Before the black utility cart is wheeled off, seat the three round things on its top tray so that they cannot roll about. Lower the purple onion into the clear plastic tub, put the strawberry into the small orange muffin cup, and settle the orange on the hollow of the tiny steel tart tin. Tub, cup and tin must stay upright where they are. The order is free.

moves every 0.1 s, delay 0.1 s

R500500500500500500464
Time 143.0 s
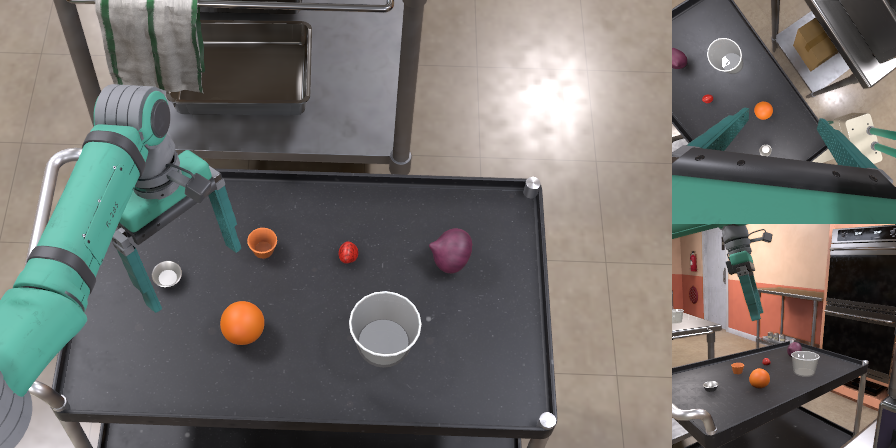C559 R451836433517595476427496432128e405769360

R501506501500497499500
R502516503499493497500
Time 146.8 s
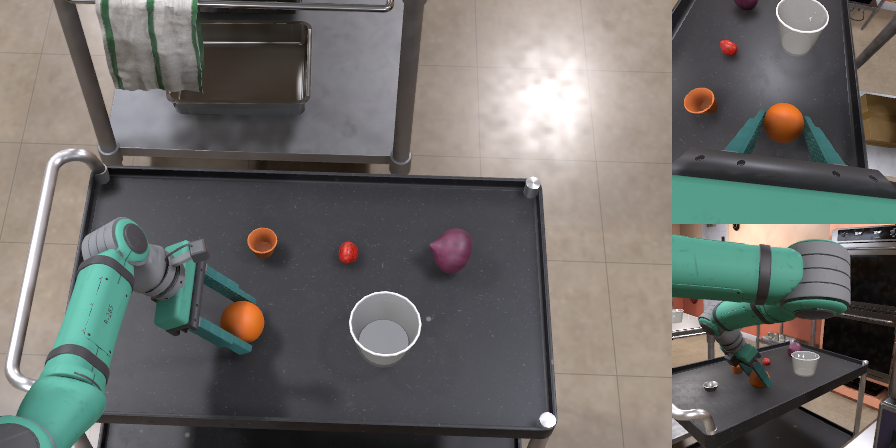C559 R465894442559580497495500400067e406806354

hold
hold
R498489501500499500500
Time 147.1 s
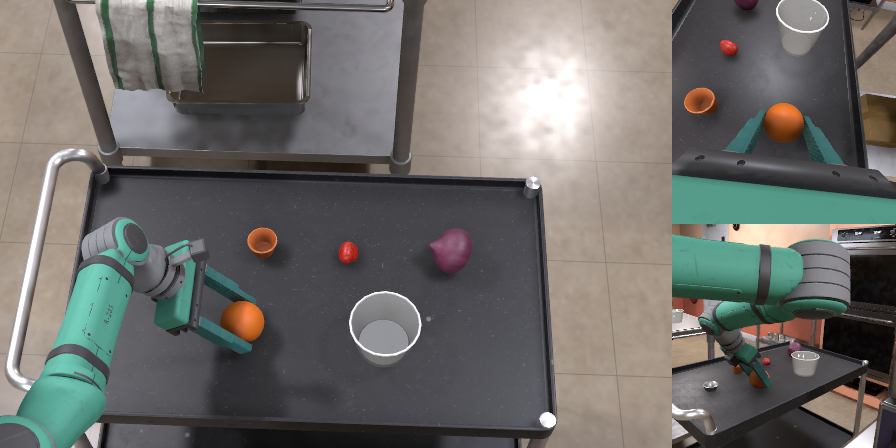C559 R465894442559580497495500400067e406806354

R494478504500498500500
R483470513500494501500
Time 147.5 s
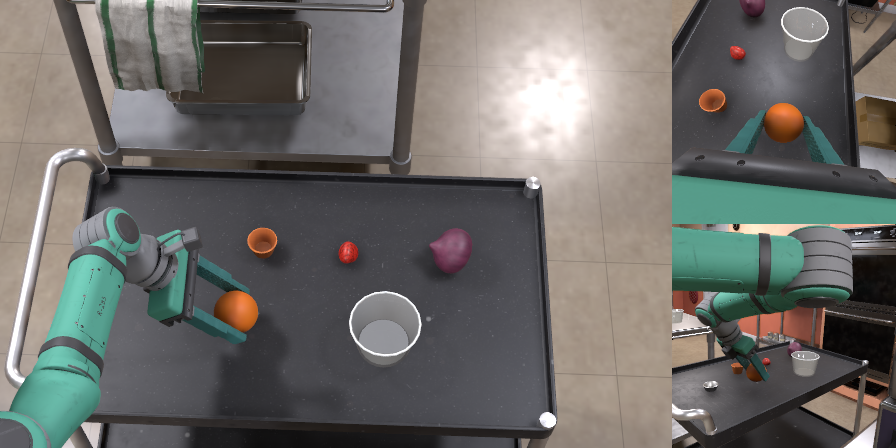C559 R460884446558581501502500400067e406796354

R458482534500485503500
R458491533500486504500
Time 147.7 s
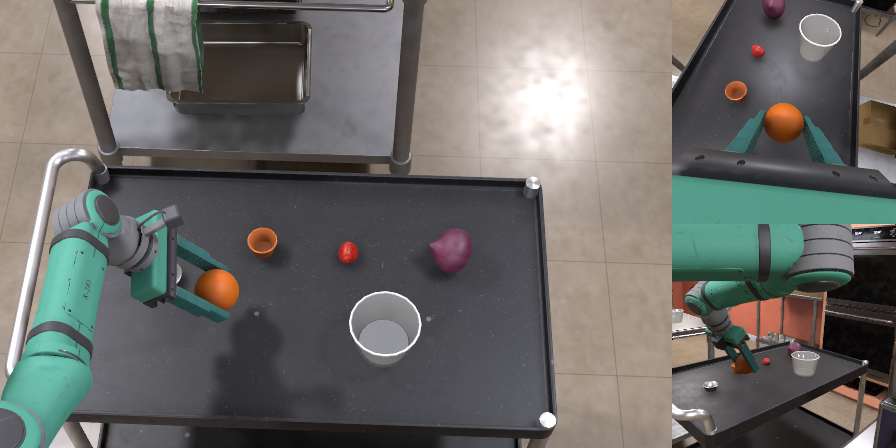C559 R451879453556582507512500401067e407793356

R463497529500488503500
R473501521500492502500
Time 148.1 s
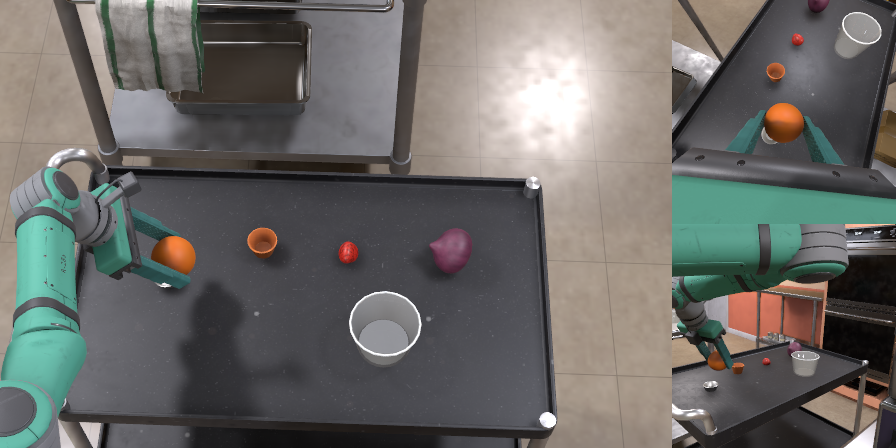C559 R437878463552584515527500404067e411793360

hold
hold
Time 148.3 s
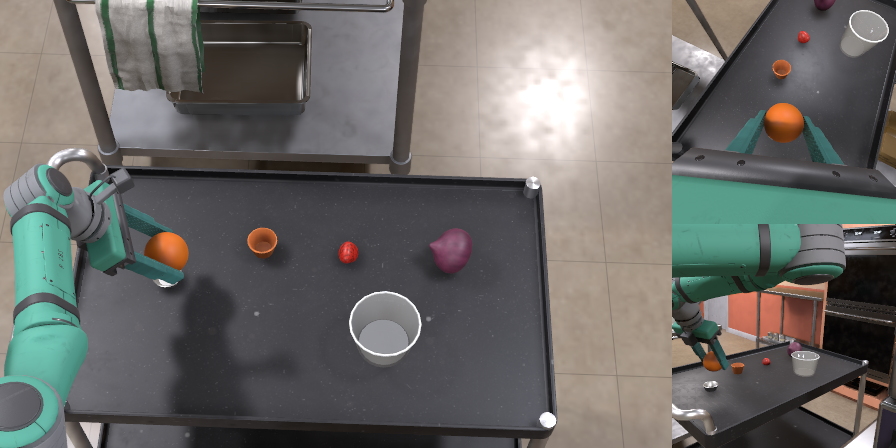C559 R436878464551584515528500404067e411793361

R500499500
hold
hold
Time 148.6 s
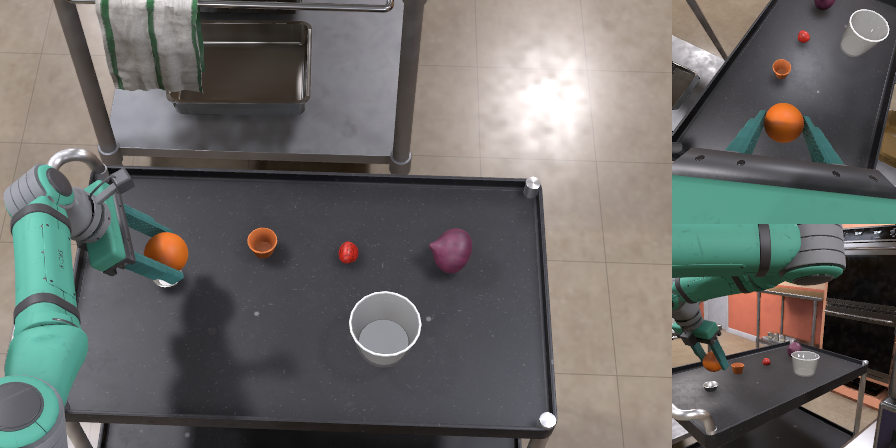C559 R436878464551585515528500404067e411793361

R497505503
R494511505
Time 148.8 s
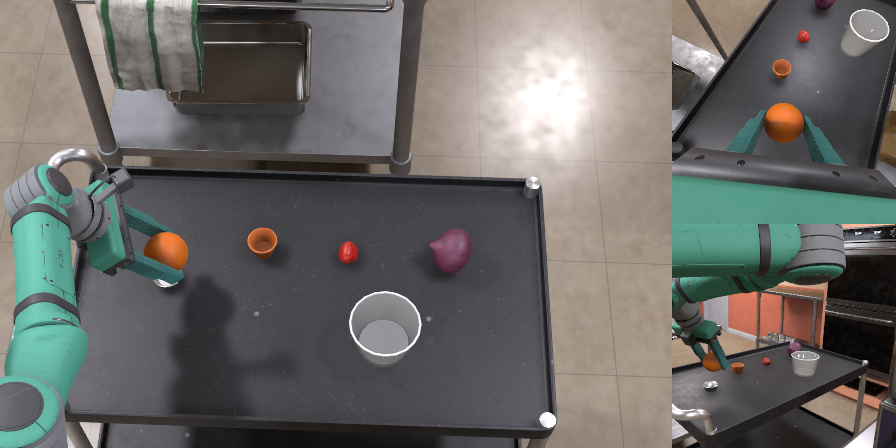C559 R436879465551585515528500404067e412794361

R494517504
R496520503
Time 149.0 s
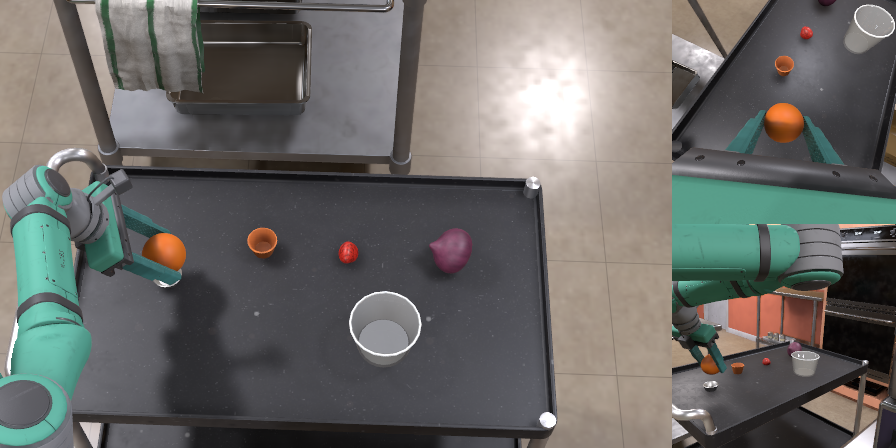C559 R434883466551585515528500404067e413797363

R498519502
R499515501
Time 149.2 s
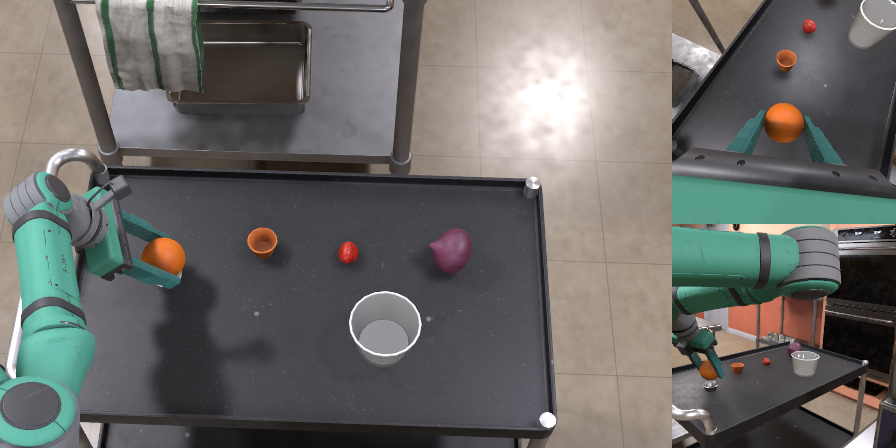C559 R434887466551584515528500404067e414801364

R500510500
R500507500
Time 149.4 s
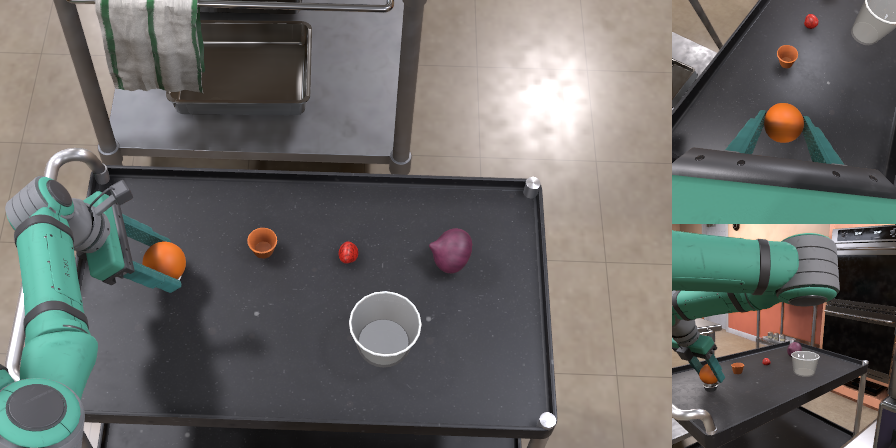C559 R434890466551584515528500404067e414803364

hold
hold
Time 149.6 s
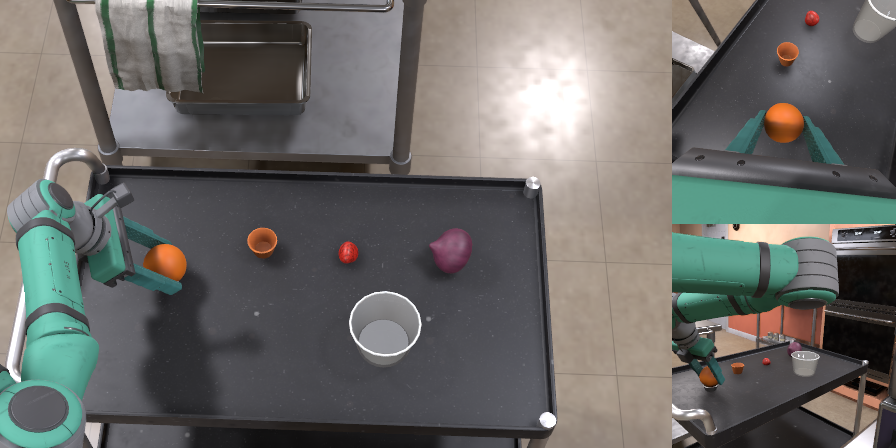C559 R434891466551585515528500404067e414804364

hold
hold
R500500500500500500520
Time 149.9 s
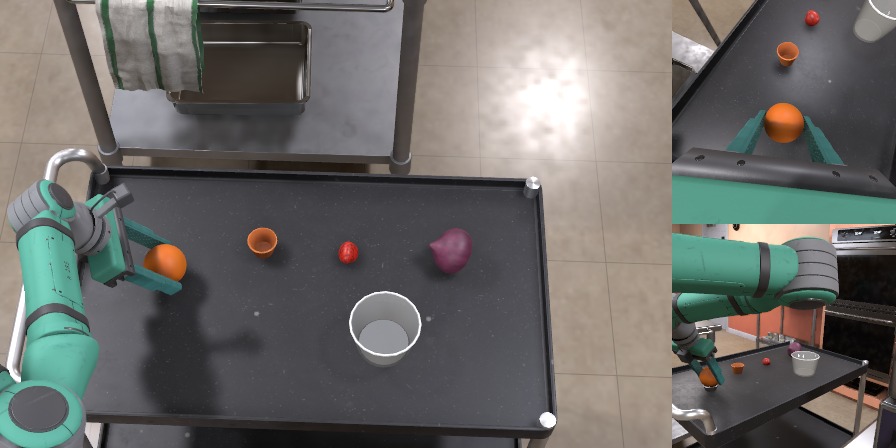C559 R434891466551585515528500404067e414804364

hold
hold
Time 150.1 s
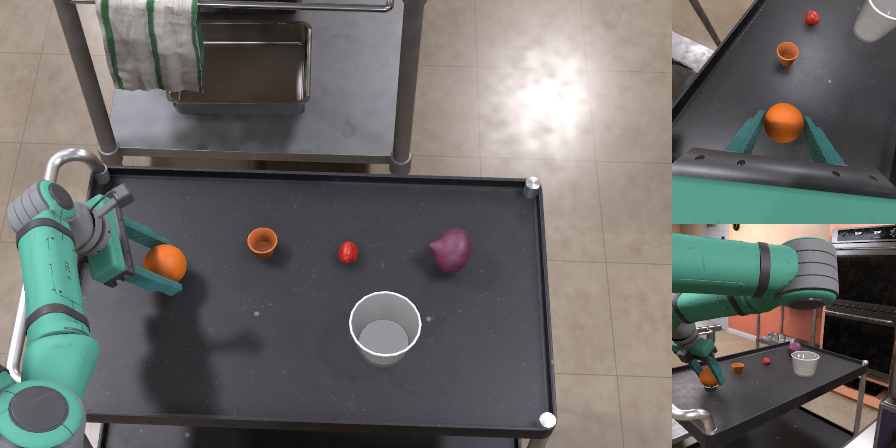C559 R434891466551585515528500404087e414804364

hold
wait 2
R502490500
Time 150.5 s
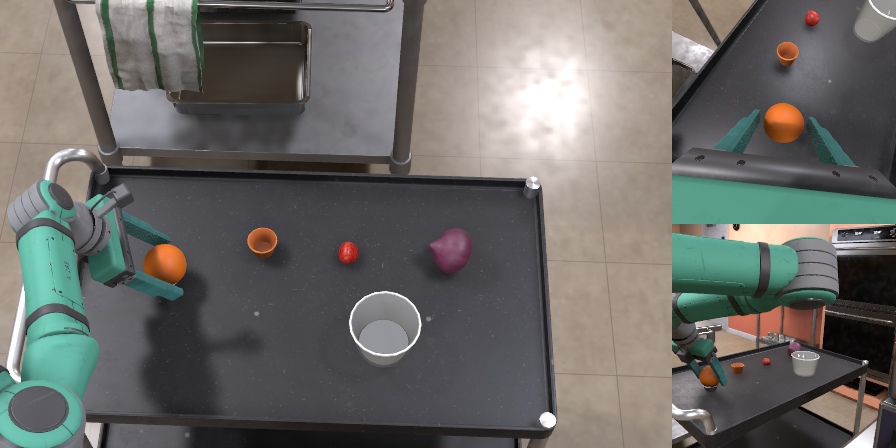C559 R434891466551585515528500404087e414804364

R507480501
R520475502
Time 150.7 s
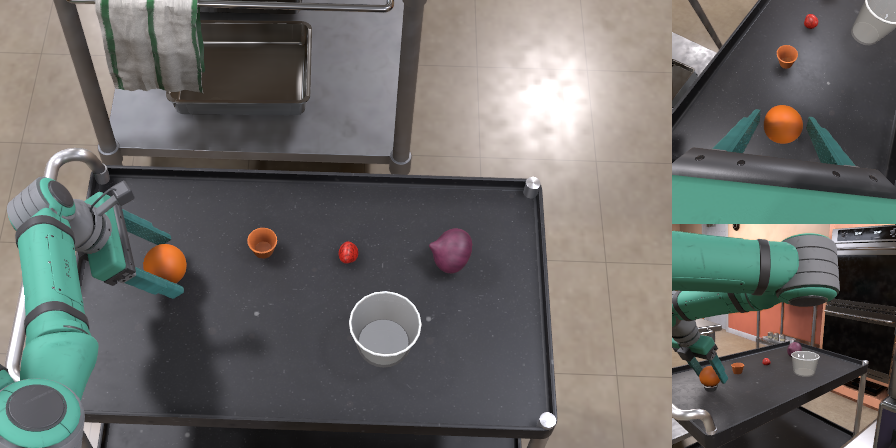C559 R435887466551584515528500404087e414800364

R535474504500500498468
R546478505501500497500
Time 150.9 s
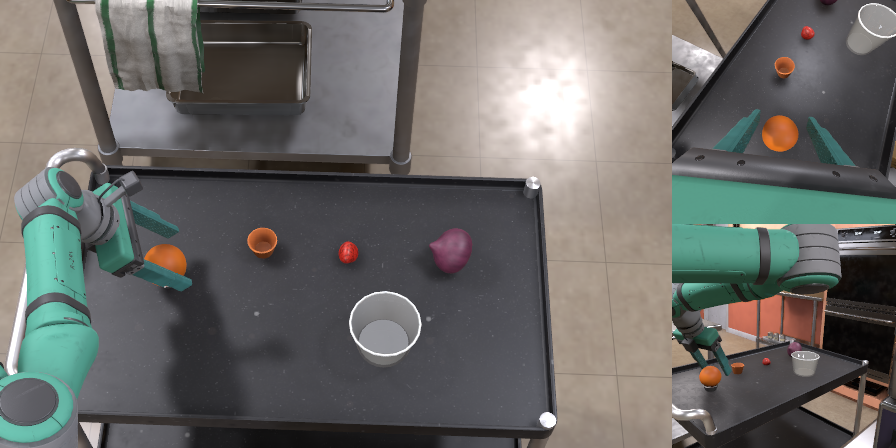C559 R442881467552584515528500404072e414794364

R551485506501500496500
R553493505501500496500
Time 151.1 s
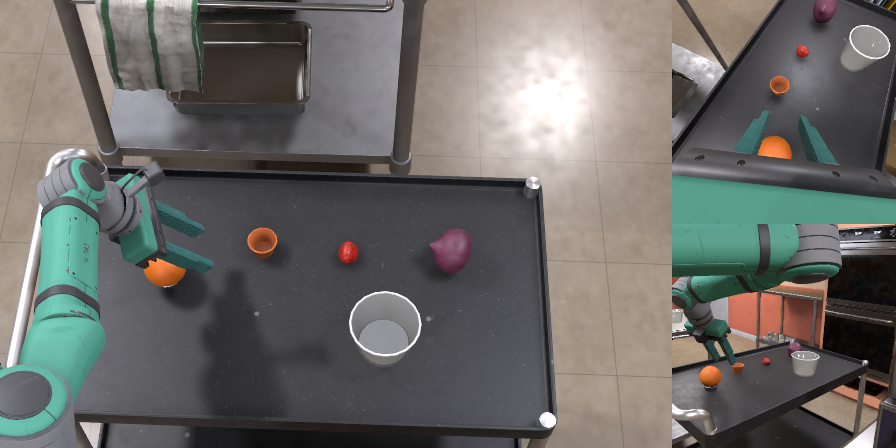C559 R453878468554583516527500404055e414792364

R553497506501500496500
R553500506502500496500
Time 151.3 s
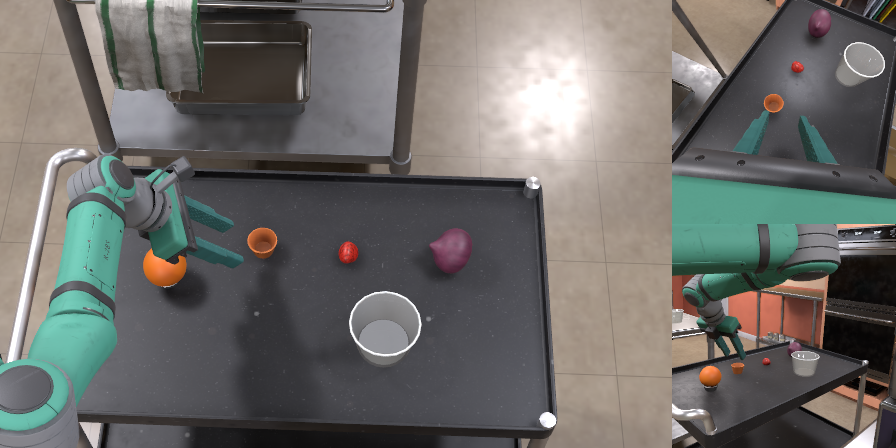C559 R465877470556581516527500404055e415792366

R553502506502500495500
R553505505501500495500
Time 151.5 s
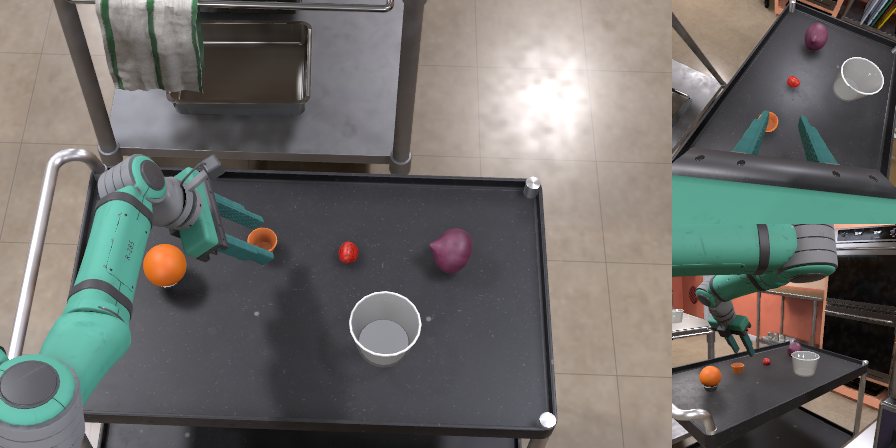C559 R477877471559579517527501404055e416793368

R552507506501500495500
R548510506501500496500
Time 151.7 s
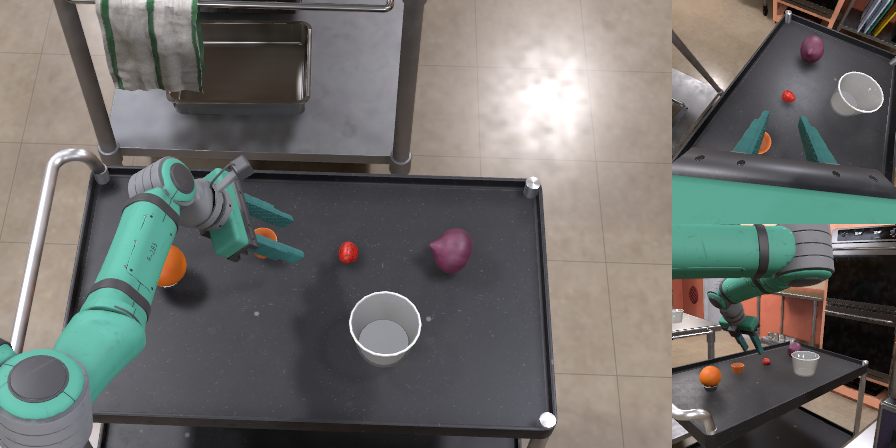C559 R488879473561577518527500404055e418796371

R541511505501500497500
R528511504
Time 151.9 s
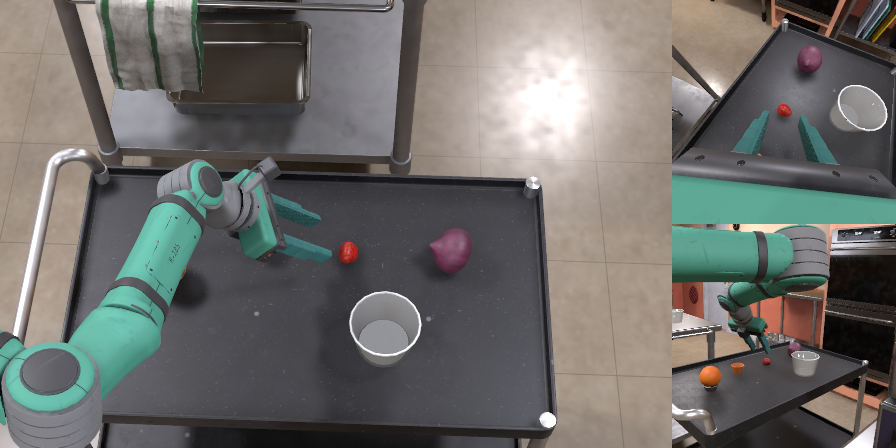C559 R498881474562576518527500404055e420798374

R515509502500500498500
R506505501
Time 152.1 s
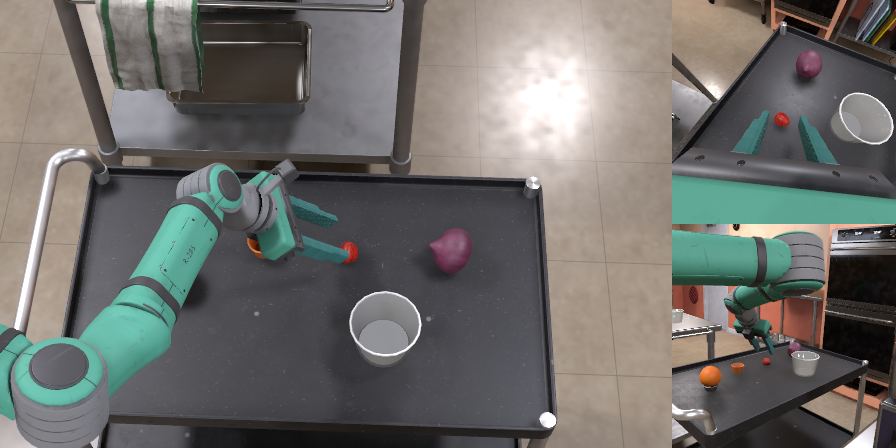C559 R501883474563575518527500404055e421800376

hold
hold
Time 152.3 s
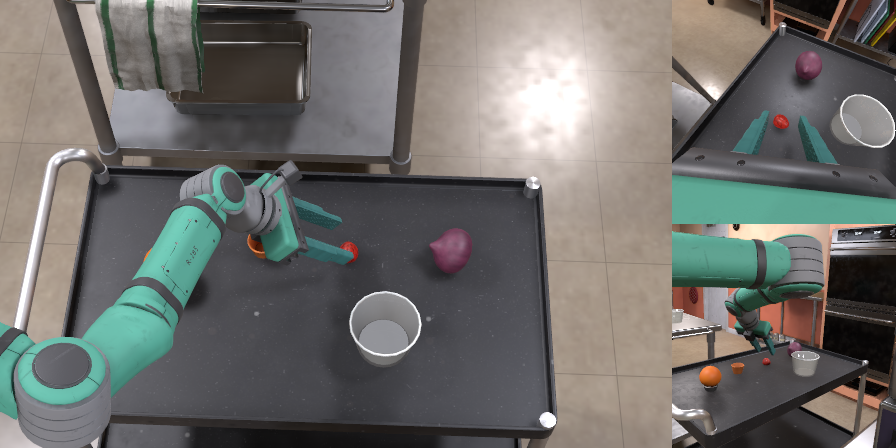C559 R502883474564575518527500404055e421801376

hold
hold
R503508501500500500497
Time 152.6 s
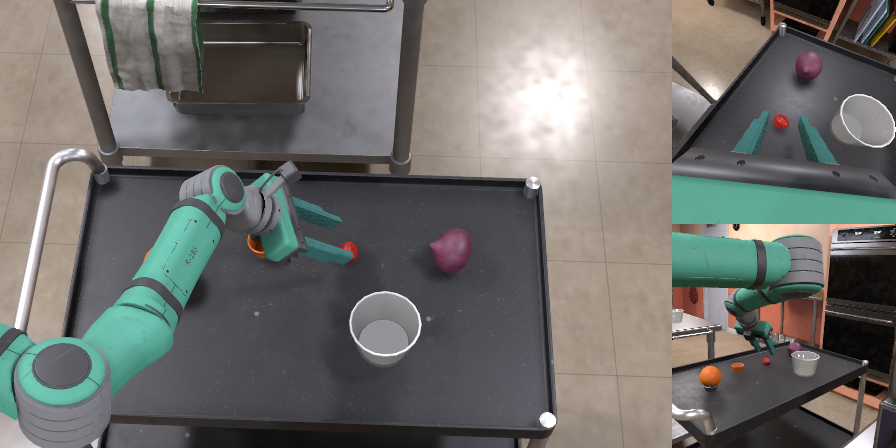C559 R502883474564575518527500404055e421801376

R506515502500500500496
R507519503
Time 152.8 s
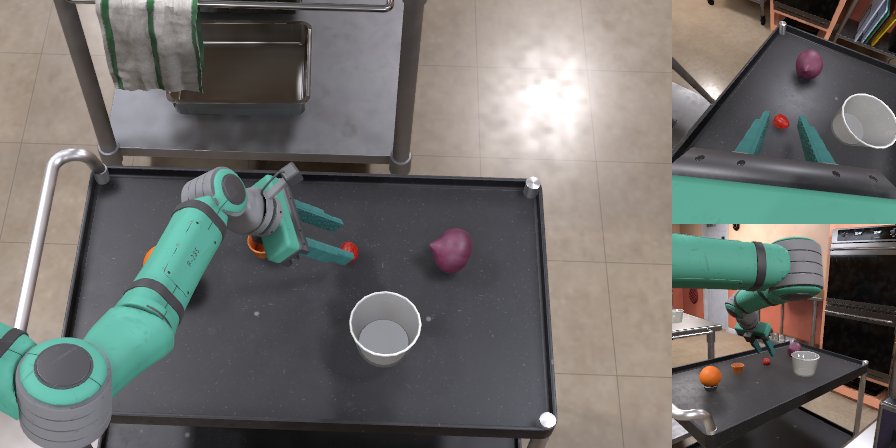C559 R503887475564575518527500404051e421803377

R507519502500500500497
R505516502
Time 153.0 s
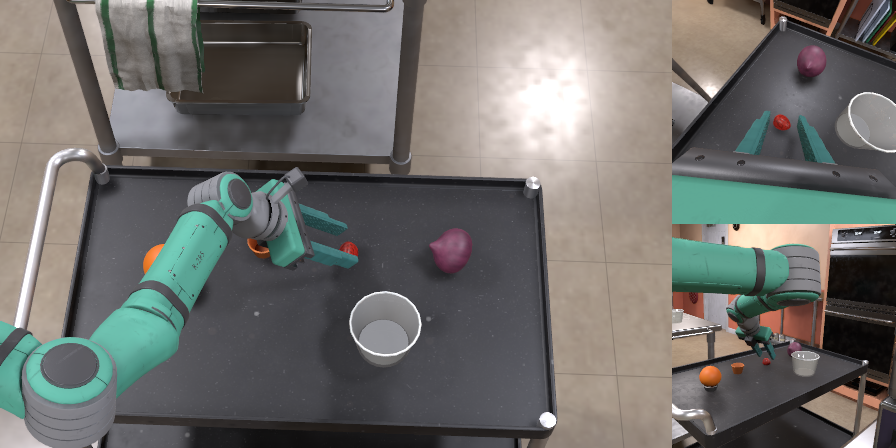C559 R505891475564575518527500404048e422806379

R504510501500500500497
R502504500
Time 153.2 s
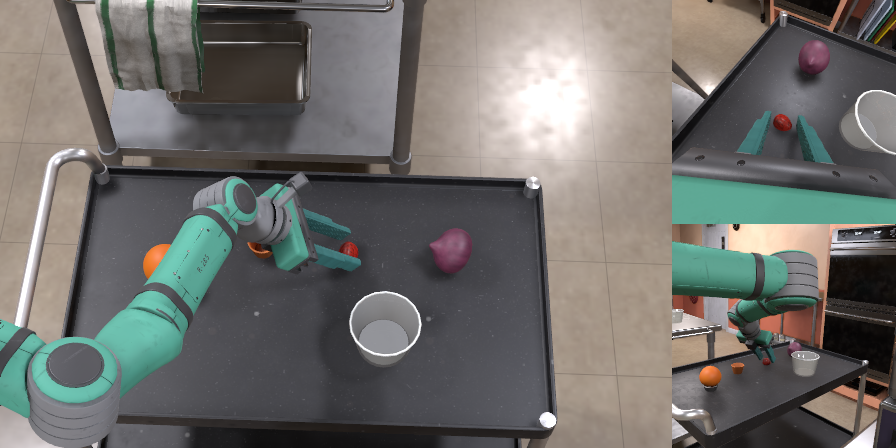C559 R505893476563575518527500404045e422808380

R501501500500500500497
hold
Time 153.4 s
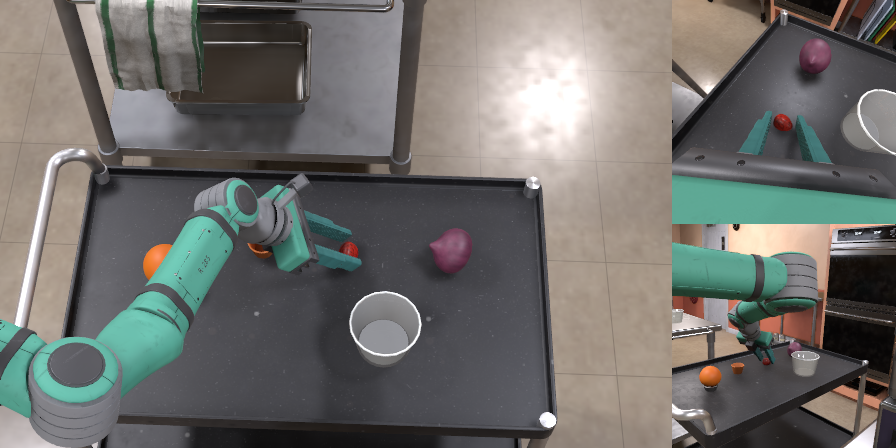C559 R506894476563575518528500404042e422808380

R500500499500500500497
hold
